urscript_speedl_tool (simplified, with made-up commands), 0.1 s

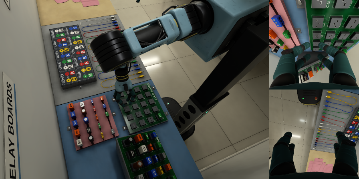R 112 501 894, 0 100 0, -83 0 -55, 112, tips 19 -66 131, 19 66 131, -19 66 131, -19 -66 131. L 30 786 402, 16 87 -46, 93 2 36, 20, tips 18 18 131, 19 -18 131, -19 -18 131, -19 18 131. Base. Camera 1684, 8 85 52, 100 -10 0

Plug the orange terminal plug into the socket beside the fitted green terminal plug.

right: speedl(in_tool([0.000, 0.000, 0.000, 0.00, 0.00, 0.00]), a=5)
right: rq_move(0)
right: set_thumb([0.000, 0.000, 0.000])
right: set_index([0.000, 0.000, 0.000])
right: set_middle([0.000, 0.000, 0.000])
right: set_ring([0.000, 0.000, 0.000])
left: speedl(in_tool([0.143, -0.184, -0.042, -0.04, -0.08, 0.01]), a=5)
left: rq_move(209)
left: set_thumb([0.000, 0.000, 0.000])
left: set_index([0.000, 0.000, 0.000])
left: set_middle([0.000, 0.000, 0.000])
left: set_ring([0.000, 0.000, 0.000])
set_base([0.000, 0.000, 0.00])
